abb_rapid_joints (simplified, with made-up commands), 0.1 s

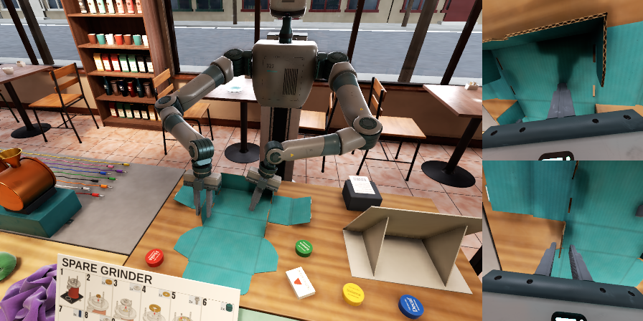R joints 70 34 -79 83 -114 81 -129, 720 -225 51, 18 -1 -98, 4 100 0, 32. L joints 72 17 -93 91 66 -65 76, 621 -54 16, 16 -27 -95, 5 96 -27, 0. Torso joints 676. Base. Camera 1375 62 756, -81 -17 -56, -20 98 -1
T_ROB_R: MoveAbsJ [70.4,33.8,-79.5,82.6,-113.8,80.7,-129.1], v10, fine, tool0;
T_ROB_R: g_MoveTo 31.6;
T_ROB_L: MoveAbsJ [71.5,16.7,-92.7,91.1,66.2,-64.9,76.1], v10, fine, tool0;
T_ROB_L: g_MoveTo 0.0;
Set_torso [675.6];
Set_base [0.0,0.0,0.0];

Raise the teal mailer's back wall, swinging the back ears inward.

T_ROB_R: MoveAbsJ [70.4,33.6,-79.5,82.2,-113.8,80.7,-129.4], v20, fine, tool0;
T_ROB_R: g_MoveTo 25.6;
T_ROB_L: MoveAbsJ [70.5,16.2,-93.6,89.7,65.3,-64.1,75.6], v100, fine, tool0;
Set_torso [674.3];
